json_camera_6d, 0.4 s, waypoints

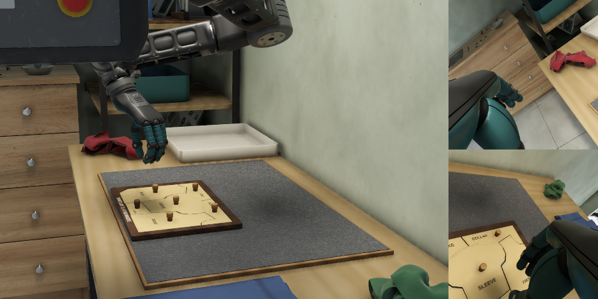R -166 10 1300, -2 95 30, 79 20 -58, 28, tips 15 25 124, 21 69 125, 4 68 125, -13 69 122. L -424 -203 1359, -1 97 25, 29 24 -93, 96, tips 15 12 123, 21 -106 124, 4 -106 125, -13 -107 122. Base. Camera 478, 1 -97 -25
{"right": {"position": [-0.166, 0.010, 1.300], "rotation": [0.615, -0.219, 0.757, 0.788, 0.201, -0.582], "gripper": 0.028, "thumb": [0.015, 0.025, 0.124], "index": [0.021, 0.069, 0.125], "middle": [0.004, 0.068, 0.125], "ring": [-0.013, 0.069, 0.122]}, "left": {"position": [-0.424, -0.203, 1.359], "rotation": [0.956, -0.068, 0.285, 0.293, 0.241, -0.925], "gripper": 0.096, "thumb": [0.015, 0.012, 0.123], "index": [0.021, -0.106, 0.124], "middle": [0.004, -0.106, 0.125], "ring": [-0.013, -0.107, 0.122]}, "base": [0.000, 0.000, 0.000]}

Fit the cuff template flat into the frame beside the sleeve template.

{"right": {"position": [-0.160, -0.004, 1.299], "rotation": [0.622, -0.223, 0.750, 0.783, 0.194, -0.592], "gripper": 0.028, "thumb": [0.015, 0.024, 0.124], "index": [0.021, 0.069, 0.125], "middle": [0.004, 0.069, 0.125], "ring": [-0.013, 0.069, 0.122]}, "left": {"position": [-0.425, -0.203, 1.359], "rotation": [0.956, -0.068, 0.285, 0.293, 0.241, -0.925], "gripper": 0.096, "thumb": [0.015, 0.012, 0.123], "index": [0.021, -0.106, 0.124], "middle": [0.004, -0.106, 0.125], "ring": [-0.013, -0.107, 0.122]}, "base": [-0.001, 0.000, 0.000]}
